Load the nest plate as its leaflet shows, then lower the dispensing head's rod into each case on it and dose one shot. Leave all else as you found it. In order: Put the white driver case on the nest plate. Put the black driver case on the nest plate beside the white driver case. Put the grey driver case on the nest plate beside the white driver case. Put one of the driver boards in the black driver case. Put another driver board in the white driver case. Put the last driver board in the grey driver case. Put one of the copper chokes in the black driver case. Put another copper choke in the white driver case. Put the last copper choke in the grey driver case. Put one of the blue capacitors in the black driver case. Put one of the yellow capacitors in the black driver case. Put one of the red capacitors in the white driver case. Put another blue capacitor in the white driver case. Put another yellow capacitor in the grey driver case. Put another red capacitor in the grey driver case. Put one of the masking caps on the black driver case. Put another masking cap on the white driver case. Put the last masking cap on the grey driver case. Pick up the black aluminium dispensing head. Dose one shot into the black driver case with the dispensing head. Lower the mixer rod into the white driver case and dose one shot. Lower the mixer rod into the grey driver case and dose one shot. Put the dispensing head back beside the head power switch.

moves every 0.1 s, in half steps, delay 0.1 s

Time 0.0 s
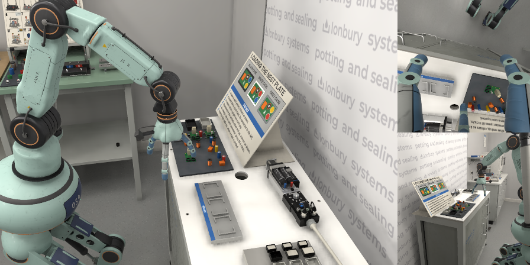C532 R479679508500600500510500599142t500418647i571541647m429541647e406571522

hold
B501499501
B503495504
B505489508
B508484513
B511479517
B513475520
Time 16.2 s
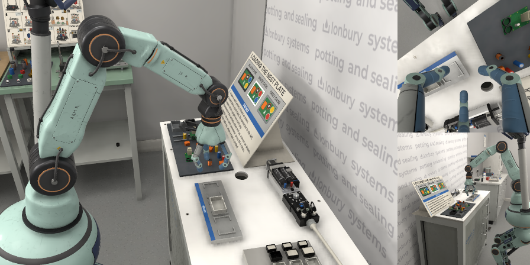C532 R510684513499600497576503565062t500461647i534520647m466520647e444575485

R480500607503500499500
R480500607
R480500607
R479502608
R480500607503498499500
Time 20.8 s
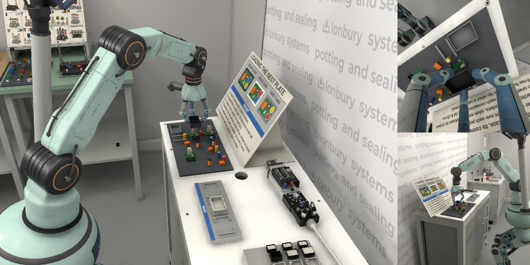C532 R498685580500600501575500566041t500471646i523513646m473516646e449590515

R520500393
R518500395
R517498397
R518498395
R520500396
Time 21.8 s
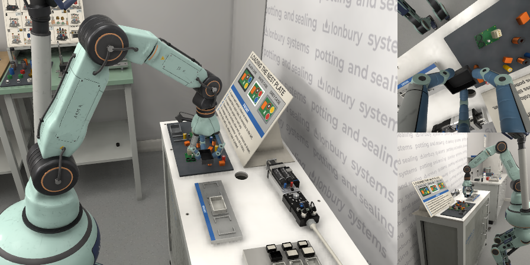C532 R508685523500600501575500566041t500471646i523513646m473516646e444576488

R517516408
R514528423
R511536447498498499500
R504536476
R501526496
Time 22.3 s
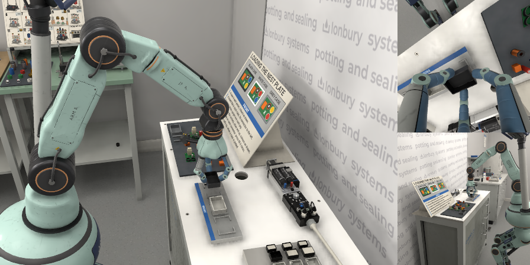C532 R512691501500600501575500566041t500471646i523513646m473516646e445576482

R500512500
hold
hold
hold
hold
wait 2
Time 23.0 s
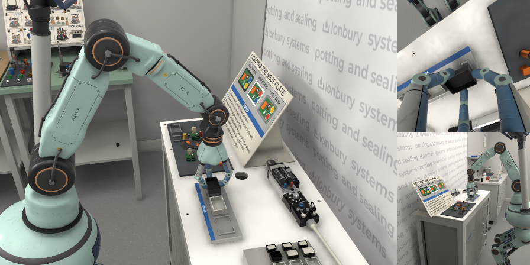C532 R512694500500600500575500566041t500471646i523513646m473516646e447577482

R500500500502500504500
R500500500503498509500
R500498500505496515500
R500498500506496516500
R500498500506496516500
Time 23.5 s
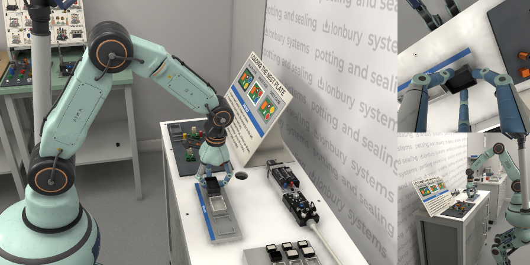C532 R512694500492600503573504568041t500471646i523513646m473516646e449578482

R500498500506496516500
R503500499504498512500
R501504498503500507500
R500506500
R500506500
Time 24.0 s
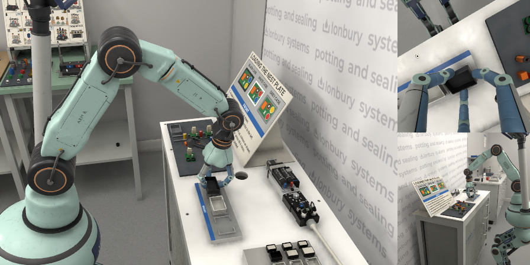C532 R512694500482598506571509570041t500471646i523513646m473516646e454581482

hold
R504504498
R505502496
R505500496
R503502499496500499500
